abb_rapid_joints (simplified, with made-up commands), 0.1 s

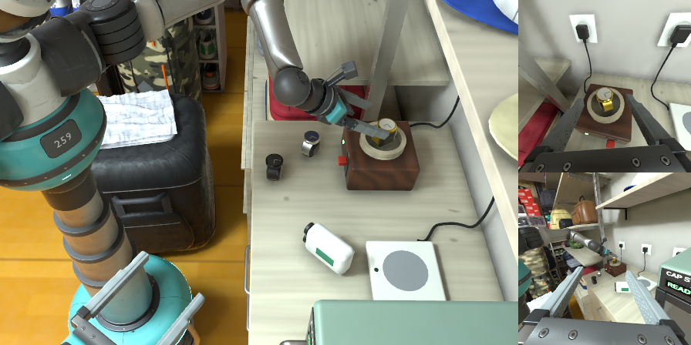R joints 41 33 -14 89 -56 87 -47, 413 -66 330, -13 99 -7, 97 11 -19, 80. L joints 100 88 -120 120 -156 80 105, 390 503 170, 46 68 -58, 83 -55 1, 80. Torso joints 302. Camera 684 -202 912, -40 47 -79, 76 65 0
T_ROB_R: MoveAbsJ [41.0,32.6,-14.4,88.8,-55.8,87.0,-47.1], v10, fine, tool0;
T_ROB_R: g_MoveTo 80.0;
T_ROB_L: MoveAbsJ [99.8,87.6,-119.8,120.3,-155.9,80.2,105.2], v10, fine, tool0;
T_ROB_L: g_MoveTo 79.6;
Set_torso [302.3];

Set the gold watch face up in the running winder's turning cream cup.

T_ROB_L: MoveAbsJ [102.2,89.5,-116.1,127.7,-152.9,87.8,102.6], v300, fine, tool0;
